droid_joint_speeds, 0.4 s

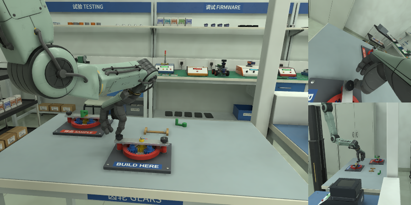R joints 28 11 78 37 -91 -93, 518 -94 77, 0 0 -100, 43 91 0, 26, tips 21 39 147, 31 83 150, 8 83 150, -13 48 80. Torso joints 827. Base. Camera -221 -301 415, 96 8 -29, 9 -100 2

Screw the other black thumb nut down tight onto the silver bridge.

[0.06, -0.03, 0.03, -0.04, -0.34, -0.43, 0.68, -0.004, -0.019, 0.003, 0.000, 0.000, 0.000, 0.000, 0.000, 0.000, 0.000, 0.000, 0.000, 0.000, 0.001, 0.000, -0.002]
